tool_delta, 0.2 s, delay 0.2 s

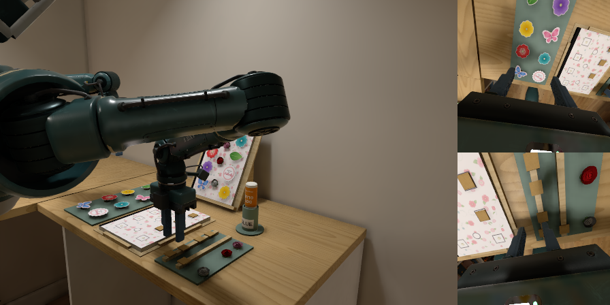R -125 373 735, 0 100 1, 78 1 -63, 33. L -363 237 1021, 0 100 0, 77 0 -63, 72. Base. Camera 419, 0 23 97, 100 -2 0

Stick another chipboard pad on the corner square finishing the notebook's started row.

R474563510499500500500 L500500500500500500500 B500500500
